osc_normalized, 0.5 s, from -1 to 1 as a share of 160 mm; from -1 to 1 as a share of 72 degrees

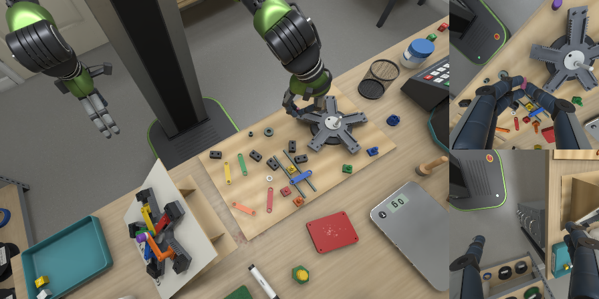R 191 -221 164, 29 0 -96, 96 0 29, 126, tips 0 -75 146, 12 74 147, -12 74 147. L 434 236 122, -3 -3 -100, 74 68 -5, 0, tips 0 9 145, 12 -9 147, -12 -5 145. Base. Camera 685 -86 697, -40 15 -90, 50 86 -8

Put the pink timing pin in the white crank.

[0.002, 0.002, 0.000, 0.000, 0.000, 0.000, -1.00, 0.000, 0.000, 0.000, 0.000, 0.000, 0.000, 0.000, 0.000, 0.000, 0.210, 0.490, -0.020, -0.004, 0.021, 0.182, 1.00, 0.000, 0.000, 0.000, 0.000, 0.000, 0.000, 0.000, 0.000, 0.000, 0.000, 0.000, 0.000]
